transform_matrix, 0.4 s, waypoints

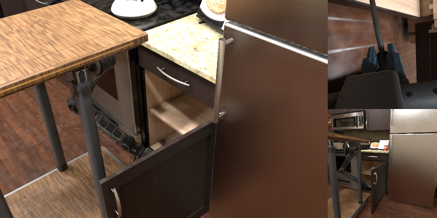R 495 -160 74, 43 -69 -58, 7 -61 79, 19. Camera -370 -1292 1518, 51 63 -59, 76 -64 -3
matrix: 0.900 0.073 0.429 0.495 0.380 -0.613 -0.693 -0.160 0.212 0.787 -0.579 0.074; gripper: 0.019

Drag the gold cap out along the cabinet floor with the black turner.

matrix: 0.900 0.074 0.430 0.495 0.381 -0.613 -0.692 -0.178 0.212 0.786 -0.580 0.103; gripper: 0.000
